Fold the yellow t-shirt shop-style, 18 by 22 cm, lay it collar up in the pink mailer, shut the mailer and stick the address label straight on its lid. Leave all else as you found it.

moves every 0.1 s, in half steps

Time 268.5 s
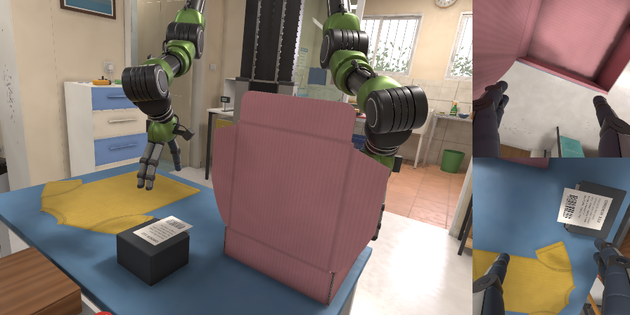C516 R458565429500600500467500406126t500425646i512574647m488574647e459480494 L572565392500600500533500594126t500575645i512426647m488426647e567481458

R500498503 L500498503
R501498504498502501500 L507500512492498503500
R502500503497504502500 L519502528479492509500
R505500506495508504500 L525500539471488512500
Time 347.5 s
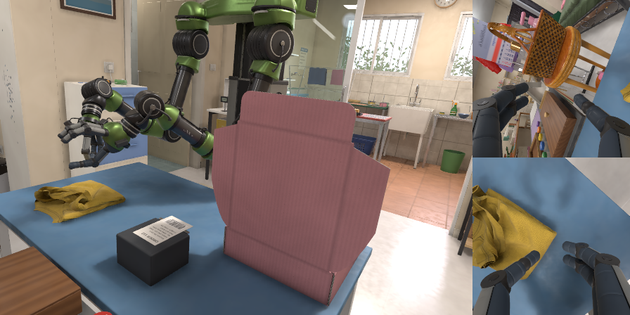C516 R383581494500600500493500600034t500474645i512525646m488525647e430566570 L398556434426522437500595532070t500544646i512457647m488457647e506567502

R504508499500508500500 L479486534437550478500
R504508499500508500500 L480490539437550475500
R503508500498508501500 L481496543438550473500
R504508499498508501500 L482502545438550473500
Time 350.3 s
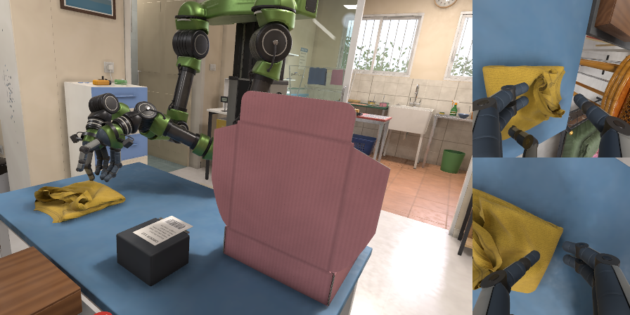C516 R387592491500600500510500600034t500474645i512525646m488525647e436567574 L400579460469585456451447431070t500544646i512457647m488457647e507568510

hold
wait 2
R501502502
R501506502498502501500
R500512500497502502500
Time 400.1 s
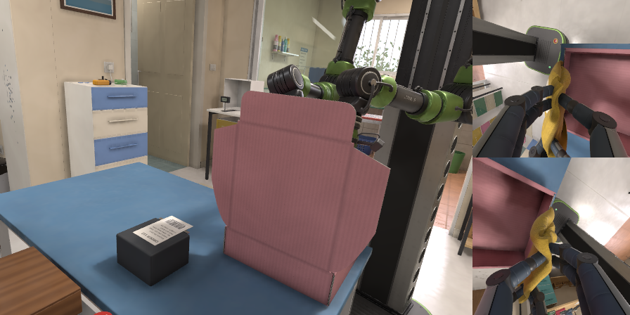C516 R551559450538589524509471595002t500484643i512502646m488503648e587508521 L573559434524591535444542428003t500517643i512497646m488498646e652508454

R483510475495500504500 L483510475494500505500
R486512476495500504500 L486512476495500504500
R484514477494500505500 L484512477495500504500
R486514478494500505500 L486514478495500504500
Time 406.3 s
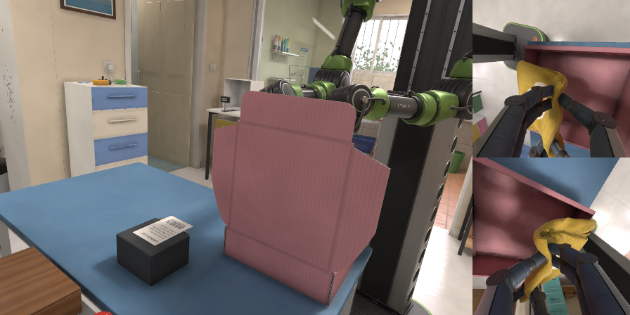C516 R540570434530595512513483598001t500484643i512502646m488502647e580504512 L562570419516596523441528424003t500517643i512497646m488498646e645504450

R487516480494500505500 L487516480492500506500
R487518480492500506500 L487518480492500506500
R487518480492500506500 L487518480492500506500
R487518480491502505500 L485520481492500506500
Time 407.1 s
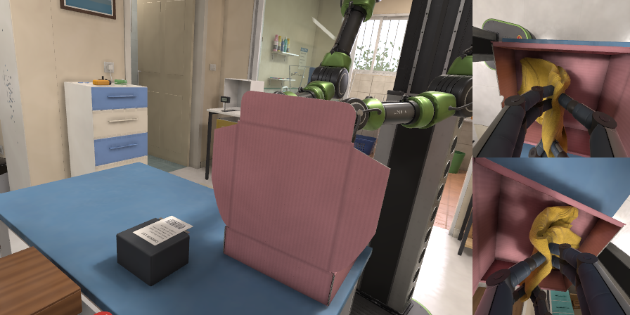C516 R535577427523597502515494599001t500484643i512502646m488502647e578502509 L557577411510599512440516422003t500517643i512498646m488498646e642503448

R488522481489500509500 L488520481489500509500
R487520480489500509500 L488520481489500509500
R488522481489500509500 L488522481489500509500
R488522481489502509500 L488524481489500509500
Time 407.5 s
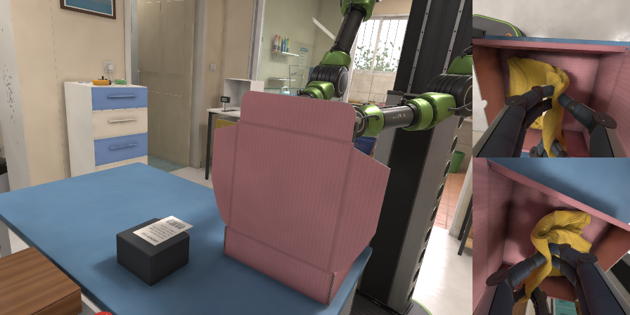C516 R532581423518598496515501599001t500484643i512502646m488502647e577501508 L554581407505600506439508421003t500518643i512498646m488499646e641502448

R489522483488502507500 L489524483489500509500
R489522483488502507500 L489524483489500509500
R489524486487502510500 L490524485487500510500
R490524487487502510500 L490524485486500508500
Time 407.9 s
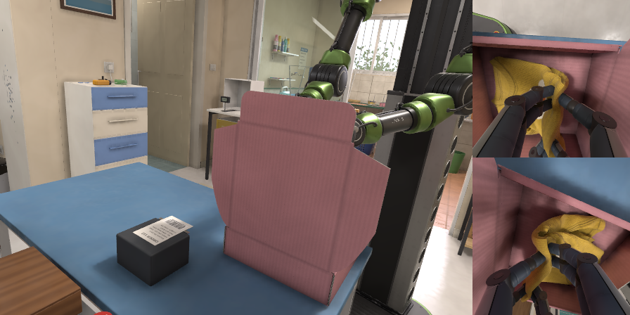C516 R530585420514598489516509598001t500484643i512502646m488502647e576500506 L552586404500600499439499421002t500518643i512498646m488499646e640502448

R492524486487500510500 L492524486486500508500
R492524486487500510500 L490524487487500510500
R492524486489500509500 L492524486489500509500
R493524488489502509500 L493522488489500509500
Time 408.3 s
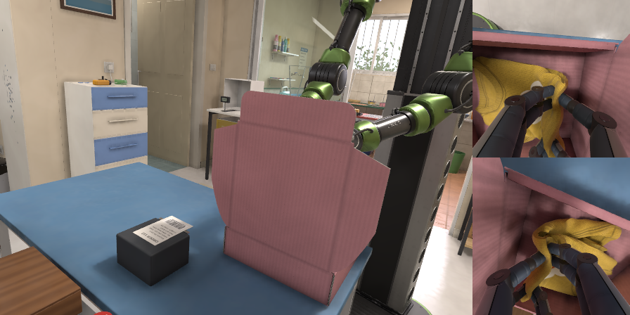C516 R528590417509598482515516597001t500484643i512502646m488502647e575499505 L550590401495600492440491421002t500518644i512498646m488499646e638501447

R494520489489502506500 L494520489491500507500i500522487
R494518492489502506500 L497520492491500507500
R495514494492502506500 L497516492492500506500
R498514497494500505500 L498514494494500505500
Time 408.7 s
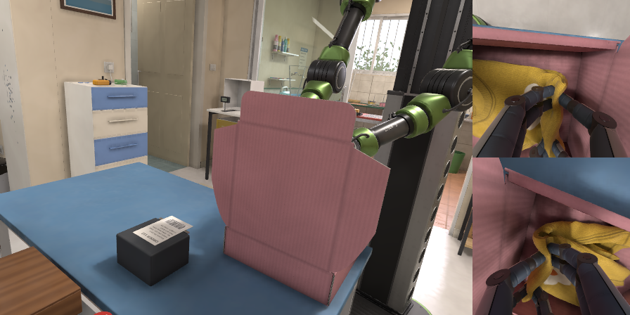C516 R526594415505597477516522596001t500484643i512502646m488502647e573497503 L548594400491599487440484422002t500518644i512498646m488499646e636499447

R500510497495500504500 L496510495495500504500
R499508498495500504500 L499510498495500504500
hold
hold
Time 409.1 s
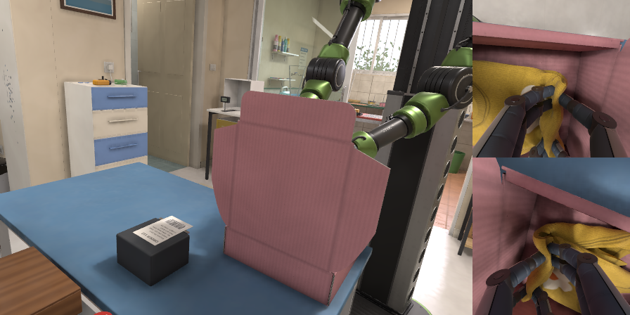C516 R526595414503597475516524596001t500484643i512502646m488502647e571496501 L548596399489598485440481422002t500518644i512498646m488499646e634498446

hold
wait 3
R503496500 L504496499
hold
hold
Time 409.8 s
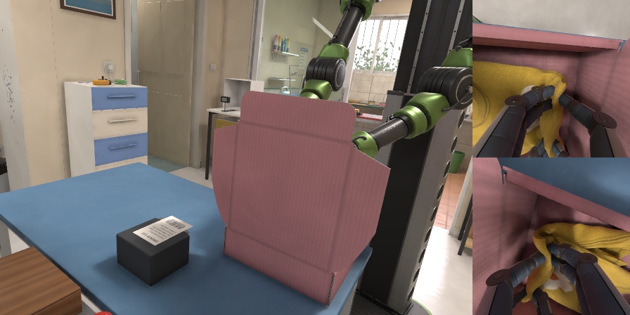C516 R526595414503597475516525596001t500484643i512502646m488502647e571496501 L548595399489598485440481422002t500518644i512498646m488499646e634498446

R504496502
L503498500
hold
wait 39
R501498502 L501498502
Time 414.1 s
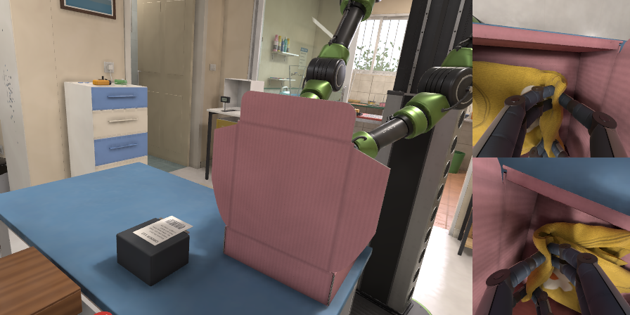C516 R526595414503597475516525596001t500484643i512502646m488502647e572496501 L548596399489598485440481422002t500518644i512498646m488499646e634498446

R500498503498500501500 L501500502498500501500
R498500504498500504500 L498502501
R497502505 L498504501497500502500
R497504505498500504500 L497504502497500502500
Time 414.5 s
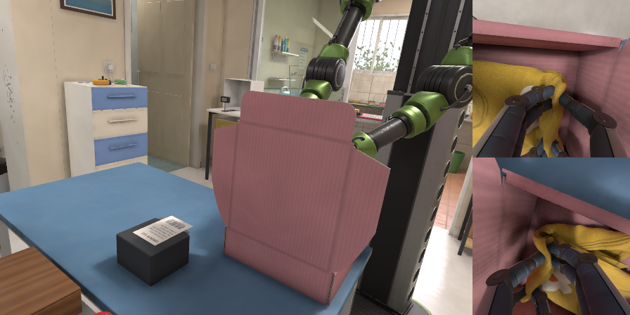C516 R525596415502597474515525596001t500484643i512502646m488502647e571496501 L547596399488598484441480422002t500518644i512498646m488499646e633498446

R497504505498502504500 L498504504
R497502505498502504500 L498504504497500502500
R497502505498502504500 L498504504497502502500
R497504505498500504500 L498504504497502502500
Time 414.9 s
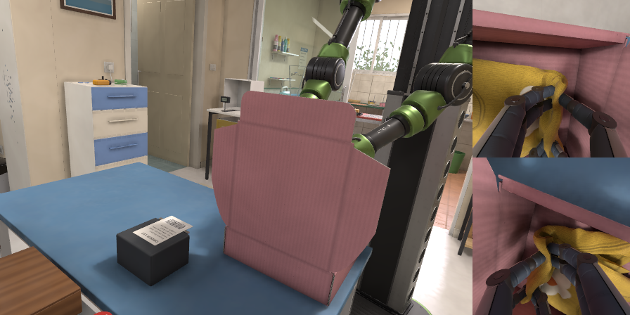C516 R524597415499596473516527595001t500484643i512502646m488502647e571495501 L547598399487597482440478423002t500518644i512498646m488499646e631496446

R495504504498500504500 L498502504497500502500
R495502504498500504500 L500502503497500502500
R498500504 L500502503
R501498504500500503500
